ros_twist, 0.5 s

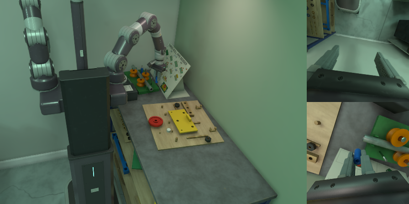R 272 -538 150, 0 1 -100, 84 55 1, 20. L 379 207 369, 1 0 -100, 0 100 0, 94. Base. Camera -1216 84 1082, 75 -31 -58, -33 -94 8

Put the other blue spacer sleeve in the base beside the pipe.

right_twist: {linear: {x: 0.014, y: 0.001, z: -0.004}, angular: {x: 0.00, y: 0.01, z: 0.00}}
right_gripper: {position: 0.000}
left_twist: {linear: {x: 0.017, y: 0.001, z: -0.005}, angular: {x: 0.00, y: 0.01, z: 0.00}}
left_gripper: {position: 0.094}
cmd_vel: {linear: {x: 0.191, y: 0.004}, angular: {z: -0.002}}
